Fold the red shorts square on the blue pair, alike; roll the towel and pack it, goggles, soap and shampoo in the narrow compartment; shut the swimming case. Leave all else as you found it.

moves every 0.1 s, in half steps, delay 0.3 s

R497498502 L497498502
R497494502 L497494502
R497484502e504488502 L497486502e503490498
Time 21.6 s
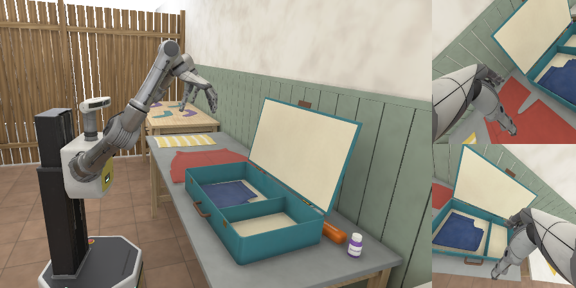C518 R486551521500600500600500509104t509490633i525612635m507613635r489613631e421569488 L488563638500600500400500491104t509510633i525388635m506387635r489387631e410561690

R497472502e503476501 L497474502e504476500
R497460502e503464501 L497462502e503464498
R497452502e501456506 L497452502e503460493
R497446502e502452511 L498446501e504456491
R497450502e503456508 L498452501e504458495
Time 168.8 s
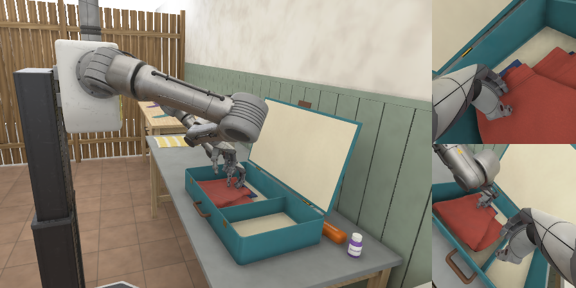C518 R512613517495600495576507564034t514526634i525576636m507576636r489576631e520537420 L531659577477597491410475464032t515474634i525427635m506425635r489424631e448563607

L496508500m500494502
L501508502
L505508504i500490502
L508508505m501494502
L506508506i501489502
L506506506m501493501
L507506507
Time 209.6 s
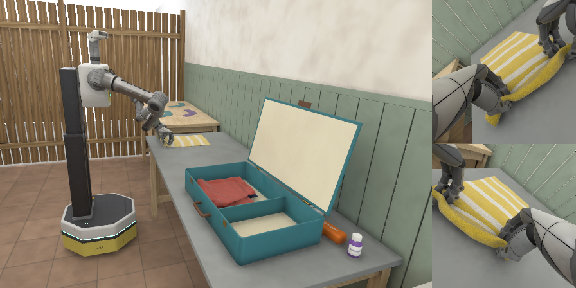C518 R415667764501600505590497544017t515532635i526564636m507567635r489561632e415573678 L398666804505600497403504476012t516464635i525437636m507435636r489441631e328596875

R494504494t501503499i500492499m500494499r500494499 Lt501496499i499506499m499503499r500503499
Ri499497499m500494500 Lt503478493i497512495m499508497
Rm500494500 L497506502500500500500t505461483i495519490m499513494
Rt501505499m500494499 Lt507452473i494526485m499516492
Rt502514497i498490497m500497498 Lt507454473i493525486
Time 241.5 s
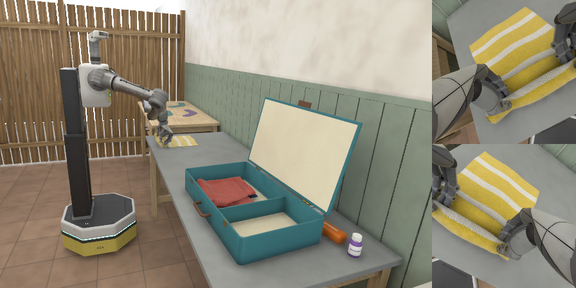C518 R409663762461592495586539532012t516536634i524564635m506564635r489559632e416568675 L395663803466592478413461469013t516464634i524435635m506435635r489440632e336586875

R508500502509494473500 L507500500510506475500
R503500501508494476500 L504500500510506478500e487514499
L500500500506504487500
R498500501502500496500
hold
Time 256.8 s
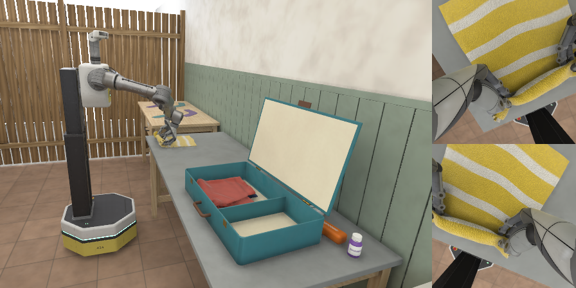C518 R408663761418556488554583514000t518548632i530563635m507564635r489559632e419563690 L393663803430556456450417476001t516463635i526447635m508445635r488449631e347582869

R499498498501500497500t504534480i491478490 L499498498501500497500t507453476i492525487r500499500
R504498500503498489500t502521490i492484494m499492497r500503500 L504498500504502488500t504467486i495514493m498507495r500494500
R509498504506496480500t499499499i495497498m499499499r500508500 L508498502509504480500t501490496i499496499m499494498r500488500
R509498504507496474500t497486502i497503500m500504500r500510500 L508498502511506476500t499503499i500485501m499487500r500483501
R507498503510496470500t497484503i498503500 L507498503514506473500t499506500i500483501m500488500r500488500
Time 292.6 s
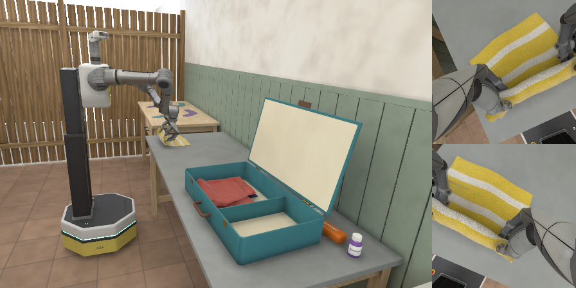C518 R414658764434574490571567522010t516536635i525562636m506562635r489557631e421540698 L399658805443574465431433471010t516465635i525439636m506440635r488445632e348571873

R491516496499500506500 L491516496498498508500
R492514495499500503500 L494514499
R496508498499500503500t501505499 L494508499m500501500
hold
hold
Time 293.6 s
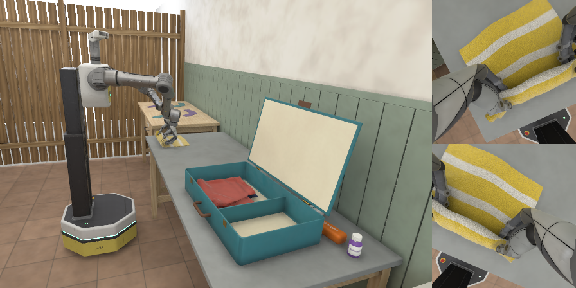C518 R411663763429569489567572520010t516536635i525562636m506562636r489556632e421546699 L396663804438569462437428472010t516465635i525440636m506440635r488446631e349575871

R504496502508496476500m500507500r500510500 L506496501510504475500i500491499m500492500r500491499
R504498502508496476500t499496500r500507500 L506498501510504478500r500492500
R501498502508496479500t500499500m500501500 L502498499509504480500i500498500r500494500
R500498500504498488500 L501498497504502488500
R499500498r500501500 L499498498501500494500
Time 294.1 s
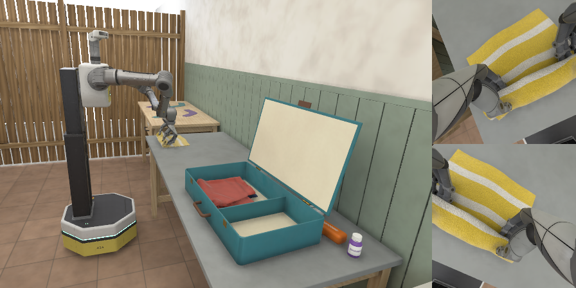C518 R413663764446584491580554527024t515530634i525570636m506571635r489570631e421543697 L399663805452583471422445469024t515469634i525429635m506429635r488431631e346575874

hold
hold
hold
R506496501506496487500t500498500i500503500m500503500r500503500 L506498501504504488500t500503500i500497500m500497500r500497500
R513496506510494475500t499494500i500506500m500506500r500506500e499518484 L514498503508506476500t499506500i500494500m500494500r500494500
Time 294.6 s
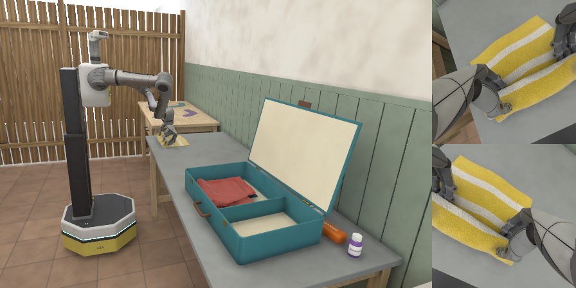C518 R414663764449585492581552528024t515530634i525571636m506571635r489571631e421545695 L399663805456585473420449469024t515469634i525429635m506429635r488429631e344576874

R512498504509494473500t499491500i500509500m500509500r500509500e499522479 L511498503510506475500t498509500i500491500m500491500r500491500
R508498502508494476500t499492500i500508500m500508500r500508500 L508498502510506478500t499508500i500492500m500492500r500492500
R506498501506496480500 L506498501509506480500
R504498502505496482500 L503496501508504483500
L500498500504502491500t500501500
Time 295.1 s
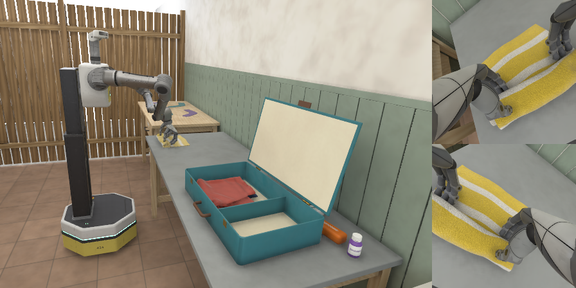C518 R417663765466594495588534534041t514522634i525579636m506580635r488580631e421549690 L402663806470593481411466470041t514478634i525420635m506420635r488420631e342578875

hold
L499500498499500498500
hold
hold
R506494501503498493500 L507494503504502495500e506494499
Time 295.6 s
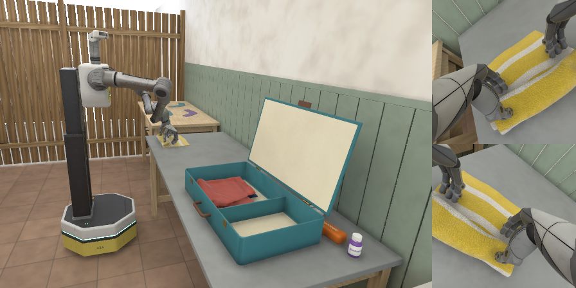C518 R418663765473596497589526537045t514520634i525581636m506582635r488582631e421552688 L403663806478596484408474471046t514480634i525418635m506418635r488418631e340580876

R515490505504496488500 L515492505505504490500e506494499
R518492505503496486500 L518492505506504487500
R519494507503496486500 L519492507506502487500
R519496507504498488500 L519494507504502488500
R519496507504498488500 L520496506504504488500
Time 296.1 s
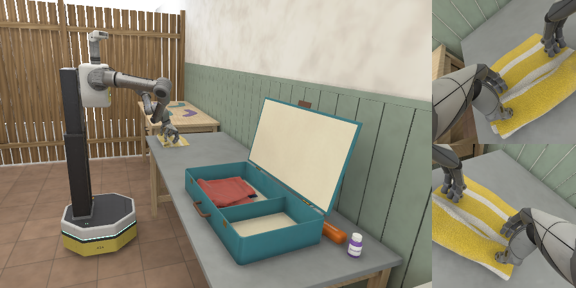C518 R421662766480598499590519539045t514520634i525581636m506582635r488582631e421553687 L406662807484598488406481472046t514480634i525418635m506418635r488418631e341580876

R519496507504496488500 L520498506505504490500
R519498507504496488500e499506503 L519498507505502490500
R518500505505498490500 L518498505504502488500
R516500507504498491500 L515500505504502488500
R515502505503498489500 L513502506504502488500
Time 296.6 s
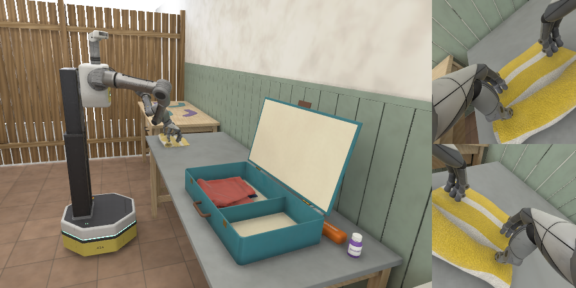C518 R428661769491600501590507542045t514520634i525581636m506582635r488582631e420555687 L413661810494600493404492474046t514480634i525418635m506418635r488418631e340581875

R512502504504498488500 L512502504503502489500
R507500503
hold
L500498500
hold
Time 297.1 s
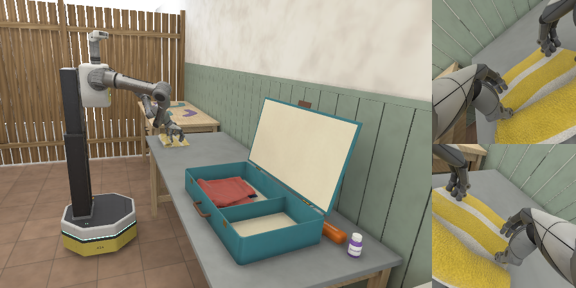C518 R432662770500600505590498544045t514520634i525581636m506582635r488582631e420559686 L417662811503600495403501476046t514480634i525418635m506418635r488418631e339584874

hold
hold
R520500506t501505500i500495500m500497500r500497500 L515500505t501497500i500503500m500503500r500502500
R539502513t501506500i500494500m500495500r500495500 L530502510t501495500i500505500m500505500r500505500e518490491
R543502516m500495500r500495500 L534504512t501495500i500505500m500505500
R540504515501500502500t501508499i499495499m500498500e502494522 L534504512t500495499m500501499r500504500
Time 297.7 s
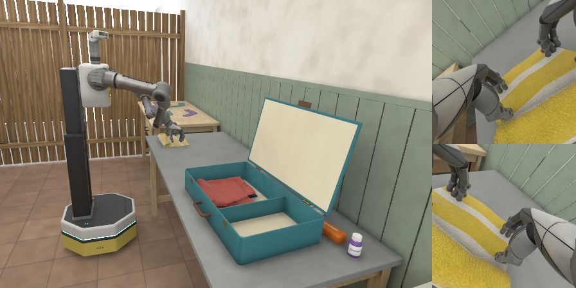C518 R432662770500600505590498544045t514520634i525581636m506582635r488582631e420559686 L417662811503600495403501476046t514480634i525418635m506418635r488418631e339584874

R536506513t500501500i500500499m500498500e502498525 L532504513501500502500t501485497i499508499m500504499
R532506513498500501500t500499500i500501500m500499500e499506522 L531506511t500499500i500501500m500501500
R522508510e498512515 L524510508500500500500t500494499i499505499m500503500
R515512505e497514511 L518512505t499507501i500497500m500500501
R508514502e497514511 L509512504t499505501
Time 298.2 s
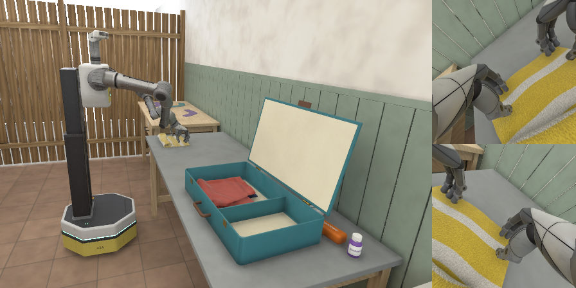C518 R444664775498600504590500544031t515528634i525575635m506576635r489577631e420558692 L427664815501600496403500476026t516468633i525427635m506424635r488424631e344582871

R503514501 L503512501
L497508499m500499500
L497506499
R499504498 Lt500502500
L497504499i500499501
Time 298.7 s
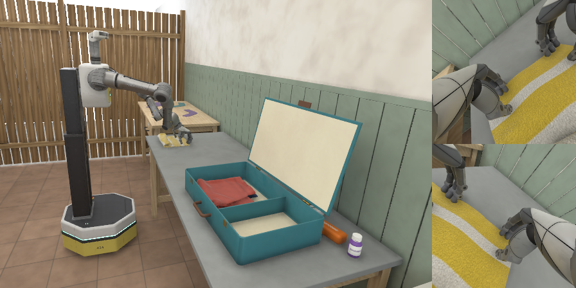C518 R447667776498600504590500544033t514526634i525575636m506575635r489577631e420561693 L431667816502600495403500476031t515473634i525425635m506426635r488424631e345584870

Rt500502500i500498500m500499500r500498500 Lt500499500i500500501m500500501r500501500
R496502498t501505500i500495500m500496500r500495500 L494504499t501497501i500503501m500503501r500505500
R493502497i500494500m500496500 L492504498i500505500m500504501
R492504495t501505500i500494500m500496500r500495500 L491504496t501495500i500506499m500504500r500505500
R491504496t501504500i500494500m500496500r500495500 L491506496t501494499i500507499m500505500r500505500
R491502496t501504500i500494499m500496500r500495500 L491506496t501495500m500505500
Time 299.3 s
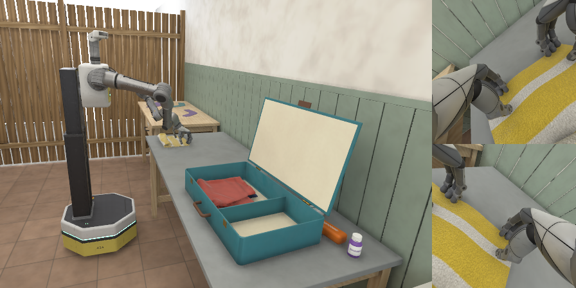C518 R447667776498600504590500544027t515529634i525572636m506572635r489572631e419561693 L431667816502600495403501476028t515471635i525428636m506428635r488428631e345584870

R491504496t501504500i500494499m500496500r500495500 L489504497t501496500i500504500r500505500
R490504495t501504500i500494500m500496500r500495500 L489504497t501496500i500504500m500504500r500505500
R490502495t501504500m500496500r500495500 L491504496t501496500i500504500m500504500r500505500
R491502496t501504500i500495500m500496501r500495500 L491504496t501496500i500505500m500504500r500505500
R491504496t501504500i500494499m500496500r500495500 L489506497t501496500i500505500m500504500r500505500
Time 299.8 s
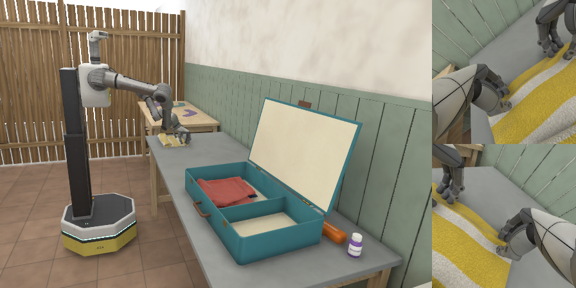C518 R445667775498600504590500544012t516536634i525563636m506565635r489564631e419561692 L429667815502600495403501476013t516464634i525435635m506435635r488436631e344584870

R490504495t501504500i500494499m500496500r500495500 L489506497t501496500i500505500m500504500r500505500
Rt501504500i500495500m500495500r500495500 L489504497i500506500m500504501r500505500
R492504495t501504500i499495500r500495500 Lt501496500i500506499m500504500r500505500
Rt501505500i499499500m500495500r500495500 L494506499t501495500i500507499m500505500r500505500
Rt501507500i499500499m500494500r500496500 Li499507499m500506500r500504500
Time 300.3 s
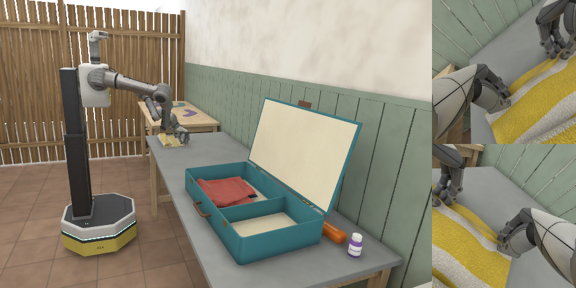C518 R444667775499600504590499544003t517539635i526557636m507560636r489556632e419562692 L427667815502600495403501476003t517460635i525441636m506440636r488444631e343585871

R496504498t501505499i500501499m500494499 L494504499499500503500t501490497i498507498m500503499
R495494496497502507500i500500499 L493496500497498507500t504471488i495517493m499509496
R495484496497502511500t503523492i498487495m499493496 L493486500495496510500t506455476i494525487m499514492
R495474496497502511500t505539482i495478490m499489494 L493474500496498512500t507452472i494528485m499515492
R491466496496504509500t508550471i492473485m499486491e506456513 L491466496497498511500t507452472e515464505
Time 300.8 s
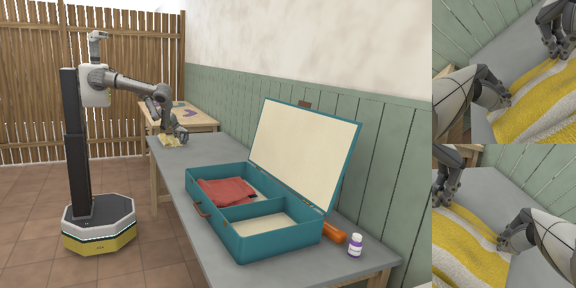C518 R443666775497600504590502544000t517539636i525555636m507556636r489552632e420560692 L427666814500600494403499476000t517460635i524445636m506442636r488448631e344584871

R482464495495502508500t507549472i492474486 L484462493498498508500t507453472i494528485e513466506
R479460492495502508500t507548472 L479462492497498507500t507453472e509472506
R474460488497502507500t507547472m503488493 L473460491497498507500t507453472
R471460488499502506500t507547472m503489494 L472460489497498507500t507453472
R479476492t507547472 L479476492t507453472
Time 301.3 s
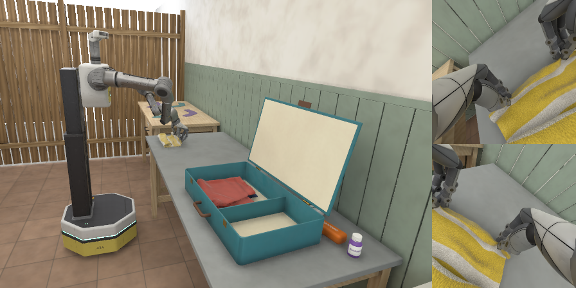C518 R440658773488599501590511541000t517543635i526554636m502553634r488550631e421549692 L423658813491599491404489474000t517458635i525445636m506443636r488448631e345576873

Rt507546472m500488493 L491492496t507453472
R499500498498500501500t507546472 Lt507453472
Rt507546472 Lt507453472
Rt507546472 L499498498t507453472
Rt507546472m503488494 Lt507453472
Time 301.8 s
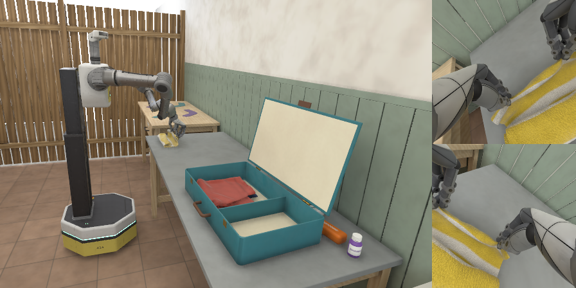C518 R436653772485599500591514540000t517543635i526554636m502553634r489551631e421545691 L419653812489599490405486473000t517458635i525445636m506443636r488448631e345573875

Rt507546472 Lt507453472
Rt507546472 Lt507453472
Rt507546472 L499498498t507453472
Rt507547472 Lt507453472
Rt507547472 Lt507453472
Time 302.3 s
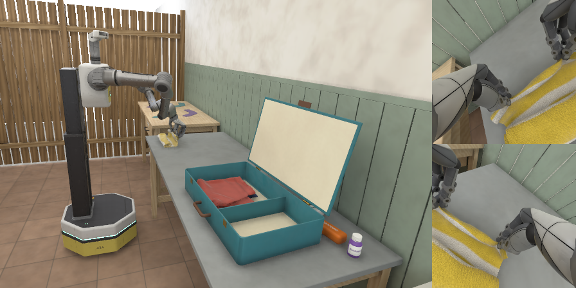C518 R436653772485599500590514540000t517544635i526554636m508553635r489551631e421544691 L419653812489599490405486473000t517458635i525445636m506443636r488448631e345573875

Rt507547472 Lt507453472
Rt507547472m497487493 Lt507453472
R492488498501500497500t507547472i491472485 L491490496502502499500t507453472
R480474494501498494500t507547472 L482478495502502496500t507453472
R469466489502498492500t507547472 L476472492504502491500t507453472
R465468486504498491500t507547472e500490481 L472474489505502490500t507453472
R465476486504496488500t507547472e501498483 L469480489505502490500t507453472
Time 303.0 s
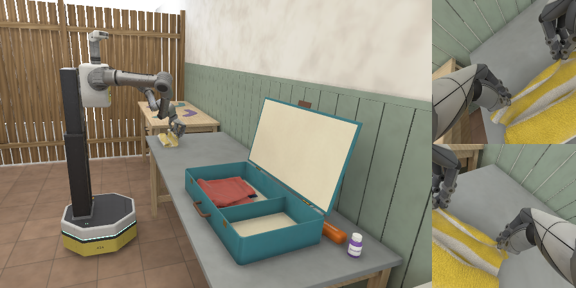C518 R434650771488599500590511541000t517544635i526554636m507553635r489551631e421543689 L418650811491599491404489474000t517458635i525445636m506443636r488448631e344572876

R464486487504496488500t507547472e499512484 L468488487504504488500t507453473
R460492485505498485500t507547472e498522482 L465492486505504485500t507453473e490508504
R459494483508498483500t507547472e498528482 L460492485505502482500t507453473e480522506
R457496484508498483500t507547472 L457496484504502481500t507453473e473534505
R457500484508498483500t507547472 L458500486504502481500t507454473
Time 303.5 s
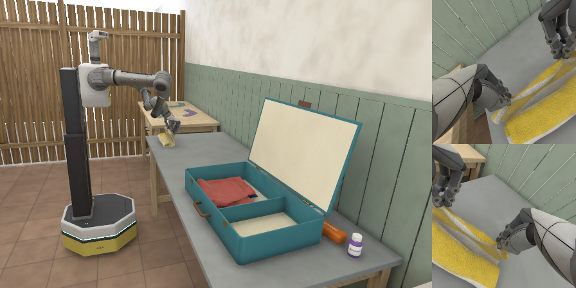C518 R425645768499600504590499543000t517544635i526554636m507553635r489551631e421544683 L410646809502600495403501476000t517458635i525444636m506442636r488448631e340573879

R460506485510498482500t507547472 L461504487504502481500t507454473
R460512485512498481500t507547472 L463512486504502481500t507454473
R461518487511498479500t507547472e493556497 L463516486505502478500t507454473
R463522486509498480500t507547472e490558504 L465518486505502478500t507454473
R466522488510498482500t507547472e486564492 L468522490503502479500t507454473
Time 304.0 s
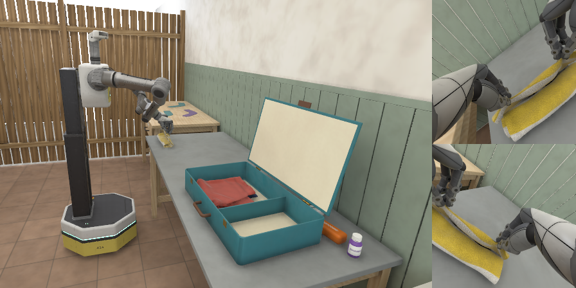C518 R416645764516598513588480544000t517544635i526554636m507553635r489551631e419555679 L401647805520598500405520478000t517458635i525444636m506442636r488448631e332584879

R469524489510498482500t507547472e479574482 L470522490504502481500t507454473
R472526489510498482500t507547472e478572483 L475522490504502481500t507454473
R474528488508498483500t507547472 L478524490503502482500t507454473
R476528489509498485500t507547472 L480526494504502483500t507454473
R480528494509500485500t507547472e472560485 L480524494504502483500t507454473e485526488
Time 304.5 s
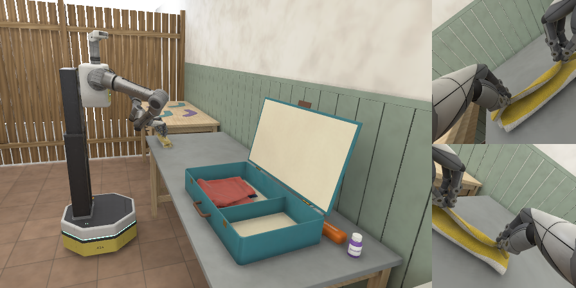C518 R407652761534591523581459543000t517544635i526554636m507554635r489551631e415573677 L393652802541591503411541481000t517457635i525444636m507442636r488448631e325595877

R482528495508500486500t507547472e467562478 L482524495502500485500t507454473e490522488
R486526492507498489500t507547472e471550480 L487524494501500487500t507454473
R489524493505498490500t507547472e475542487 L488524496503502489500t507455473
R491524496505500490500t507547472e478538490 L491524496503502489500t507455473
R492518498505500492500t507547472e482528495 L493516497502502492500t507455473
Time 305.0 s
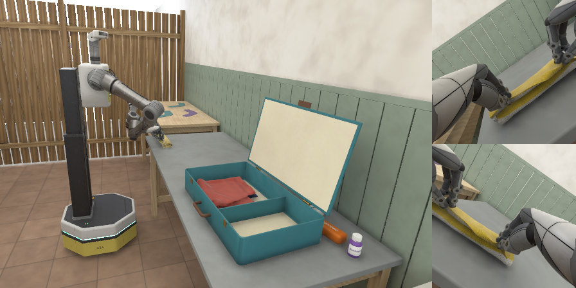C518 R403659759544585530574447540000t517544635i526554636m507554635r489551631e408589673 L389659801553584505417553483000t517457635i525443636m507441636r488448631e320602874

Rt507547472e492510495 L494506499t507455473
Rt507547472 Lt507455473
Rt507547472 Lt507455473
Rt507547472 Lt507455473
Rt507547472 Lt507455473
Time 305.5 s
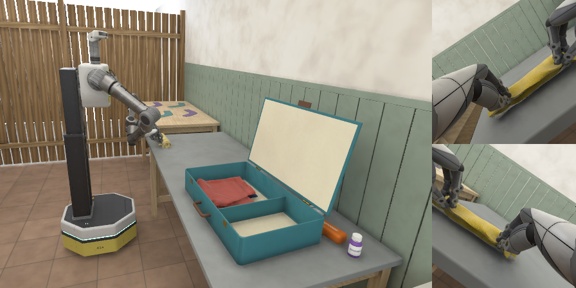C518 R402662759548582532572443539000t517544635i526554636m507554635r489551631e404594671 L388662801557582506420557484000t517457635i525443636m507441636r488448631e319605873

Rt507547472 Lt507455473
Rt507547472 L500500500t507455473
Rt507547472 Lt507455473
Rt507547472 Lt507455473
Rt507547472 Lt507455473
Rt507547472 Lt507455473
Rt507546473i491474486 L497498499t506455473i493529485
R494494499t504533483i495484492m499495496r500506501 L494494499t504468483i496518491m499508494r500494501
R491488496499500503500t500505496i499506500m500510499r500512500 L489490497499498503500t500495496i499498498m500494498r500487501
R488486496497500507500t497484500i501518501m500520501r500522500 L488486496500498507500t497516500i502484500m500486499r500478500
R488486496495500508500t497479500i500519499m501517501r500516500 L488484496498500508500t497521501i504483499m501482501
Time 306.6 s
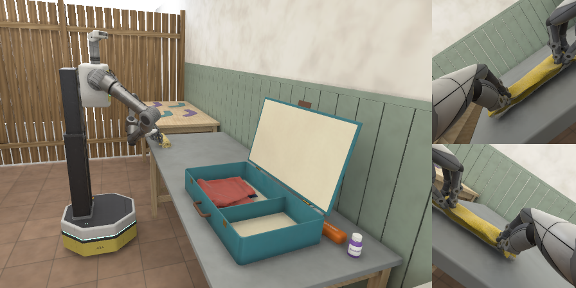C518 R402662759548582532572443539000t517544635i526555636m506554635r489553632e404594671 L388662801557582505419557484000t517456634i523442637m506442636r488447632e319604873

R488482496495502510500t496479501i499516498m501516501r500510500 L488482496497500511500t497520501i503485499r500488499
R486478497493502511500t499492500i499506499m500506500r500505500 L487480494497498514500t499508500i501494499m500495500
R488478496492502514500t500499500m500502500 L490478495496498517500t500501500i500499500
R491478496491500515500e515472498 L492476495496498517500i499501500m500501500
R494476499491500515500i500499500m500499500e517468501 L495474496496498517500
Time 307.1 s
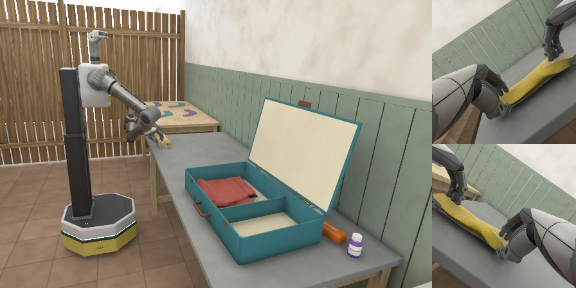C518 R399658758542586528576450541035t514525634i524577635m507576635r489573632e405592670 L385658800550586505415550483035t514475634i525424635m507424635r488425631e318603874

R497474499492502514500e514472500 L496474498498500515500t500499500i500501500
R497484499 L497484499499500510500
R497494499 L497494499
hold
hold
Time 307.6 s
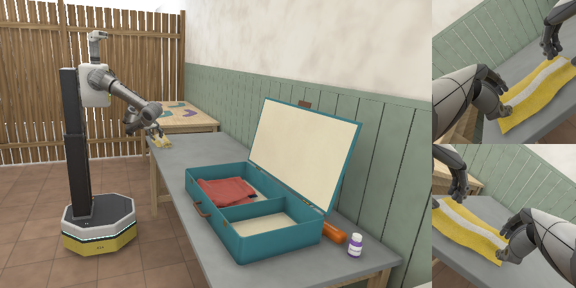C518 R397652758530593521583464543034t514526634i525576635m507576635r488576632e408586669 L383653799536593502409536480034t514474634i525424635m507424635r488423631e320599876

hold
hold
R505492492 L504496495499500503500t499503500i500496500m500496500r500497500
R514486484 L512492493t499507500i500493500m500493500r500493500
R525478475498500501500 L520486490499500506500t498510500i500490500m500490500r500490500e527488495
R534472467 L525486487497500511500t498511500i500490500m500489500r500489500e535484492
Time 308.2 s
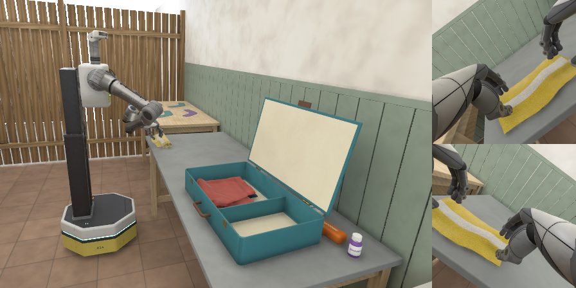C518 R398651757530593521583464543034t514526634i525576635m507576635r488576632e408585668 L384652798535594502408534480037t514476634i525422635m507422635r488422631e321599876

R540466463 L530486484497498514500t498511500i500489500m500489500r500489500e538484488
R544462458499502498500 L532486483497498514500t498511500i500489500m500489500r500490500e539484487
R548460456 L533488482497500514500t498511500i500489500m500490500r500490500
R549460458e494432449 L532494483498500515500m500493500
R550460459e491430451 L531496481497498514500
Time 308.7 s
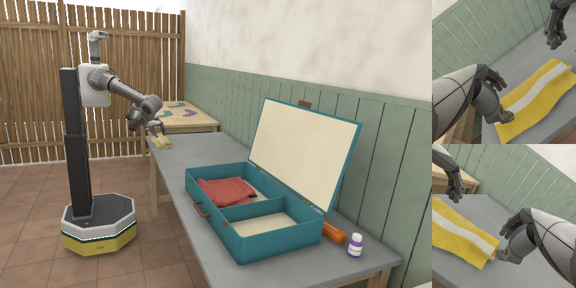C518 R407644748530593520583464543034t514526634i525576635m507576635r488576632e410572657 L391649795526597500406525478068t512491634i525407635m507407635r488406631e330596873

R549460462500502500500e486436452 L531500481497498514500
R551460461499504498500e485440457 L532506480497498514500
R552460463e482442460 L531508478497498514500
R552462463e479444463 L528514480497498514500
R552460463497502499500 L523518483497500514500
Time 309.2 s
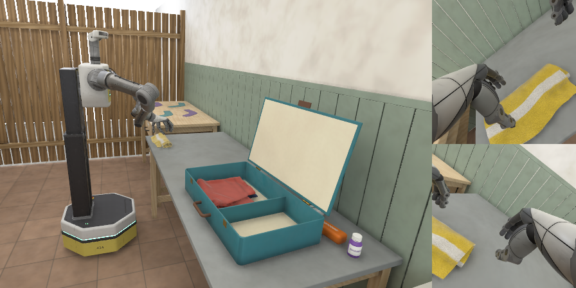C518 R423633736531593519584464541034t514526634i525576635m507576635r489576632e406554643 L400650789510599497403509476083t510499634i525400635m507400635r488400631e340593868

R552460463 L514526489497500511500
R550462464499502498500 L508532497497498507500
R543466466 L502542499
R536470470499500498500 L498548501e494520490
R528476477 L498542501
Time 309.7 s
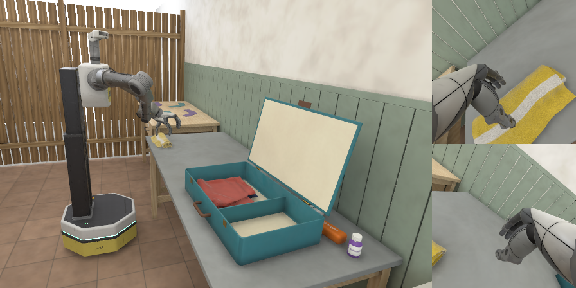C518 R436624726531593517584464541034t514526634i525576635m507576635r489576632e399540632 L405657785500600495403498476083t510499634i525400635m507400635r488400631e345594863

R521482484499502498500 L498532501
R509490492 L497516502
Lt500497500i500503500m500502500r500502500
Lt500490501i500506501m500504500r500506500
Lt500484501i499510501m500506500
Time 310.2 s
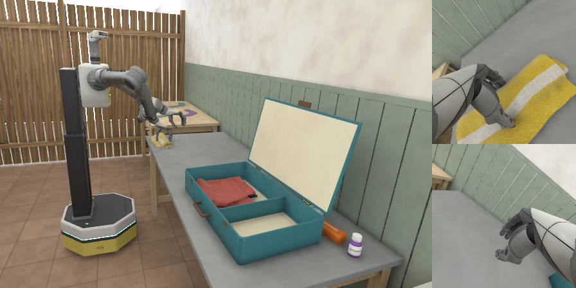C518 R444619720532593516584464540034t514526634i525576635m507576635r489576632e395535628 L405666785500600495403498475083t510499634i525400635m507400635r488400631e343598861

Lt500489500i499507500r500505500
Lt499497499i500503500m500502500r500503500
R497498502 Lt499501499i500501500m500502500r500505500
Lt499501499i500502500m500504500r500507500
R497498502
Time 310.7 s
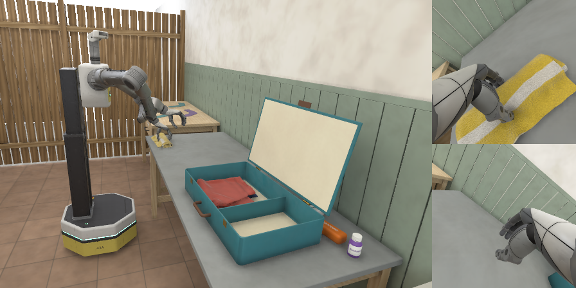C518 R444619720532593516584464540034t514526634i525576635m507576635r489576632e395535628 L405666785500600495403498475064t512487635i524409636m507406635r488407631e343598861

Lm500503500r500504500
R497498502 Li500502500m500503500r500504500
hold
Lt500489499i500508499m500505499r500503500
Lt502472495i500516497m500509498
